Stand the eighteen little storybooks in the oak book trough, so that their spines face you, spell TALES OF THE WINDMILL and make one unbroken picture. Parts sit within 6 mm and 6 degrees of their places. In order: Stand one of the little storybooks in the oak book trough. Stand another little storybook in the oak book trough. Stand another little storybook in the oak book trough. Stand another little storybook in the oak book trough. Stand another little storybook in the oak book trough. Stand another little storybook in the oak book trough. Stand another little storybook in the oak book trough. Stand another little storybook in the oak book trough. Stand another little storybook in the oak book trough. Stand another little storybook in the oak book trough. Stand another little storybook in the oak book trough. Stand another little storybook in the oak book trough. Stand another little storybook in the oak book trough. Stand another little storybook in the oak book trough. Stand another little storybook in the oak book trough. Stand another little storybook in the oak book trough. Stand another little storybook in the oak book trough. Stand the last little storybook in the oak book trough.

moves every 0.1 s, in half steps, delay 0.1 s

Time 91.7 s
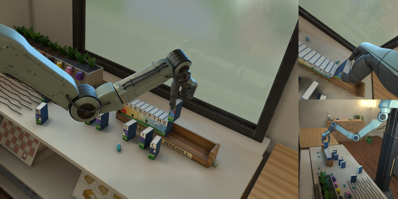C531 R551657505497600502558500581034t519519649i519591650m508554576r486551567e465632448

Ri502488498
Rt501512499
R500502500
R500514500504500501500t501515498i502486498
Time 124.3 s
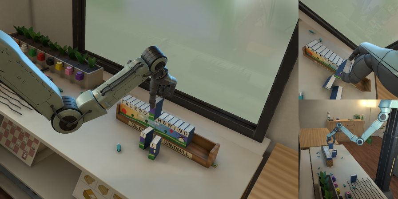C531 R535656501498600501556501583034t520520649i519592650m508554576r487551568e454641446

R599498471502504500500
R599500471
R599502471
R593504471
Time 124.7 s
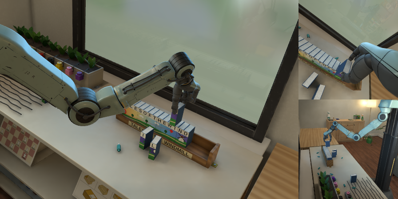C531 R554656495497600501557501582034t520520649i519592650m508554576r487551568e465633444

R585506475500502498500t500513498i502486498
R568508479
R549506485
R524504495t501514498
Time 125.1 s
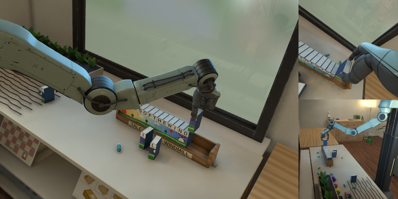C531 R571657489497600501557501582034t519520649i520592650m508554576r487551568e477619442

R506500501
hold
hold
hold
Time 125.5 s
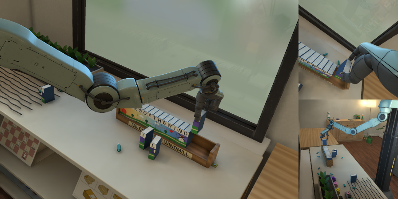C531 R573657489498600501558500582034t519520649i520592650m508554576r487551568e479617442

hold
R500514500502502500500
R498530500504504501500
R498550498
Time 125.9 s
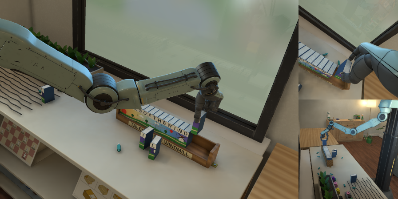C531 R573661489497600503559499581034t519520649i520592650m508554576r487551568e478618442

R498564500502500500500t501515498i501485498
R498566502502500498500
R501558504
R499546504502500498500
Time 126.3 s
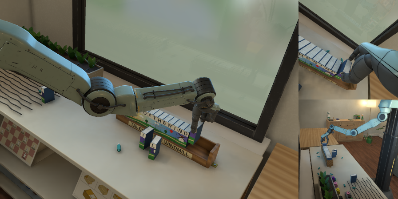C531 R573675490497600504559498581034t519520649i519591650m508554576r487551568e477620441

R497534504t502513498i502487498
R497524504
R497514504t501512498i501488498
R496508503498500500500t500513498i501487498
